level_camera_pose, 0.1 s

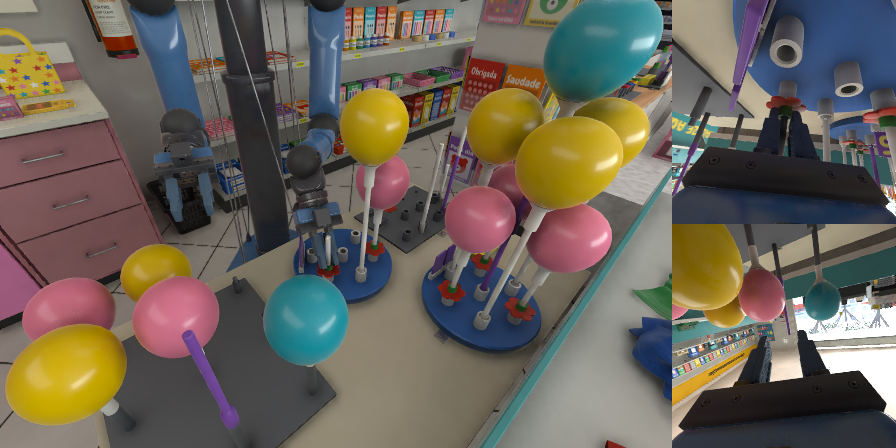R -232 289 408, 36 26 -90, 93 0 37, 38. L -12 474 473, 25 77 -59, 92 0 39, 17. Base. Camera 1314, 1 62 79, 100 -1 0
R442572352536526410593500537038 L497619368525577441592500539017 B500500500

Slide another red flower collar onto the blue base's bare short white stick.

L497619368525577441592500539034
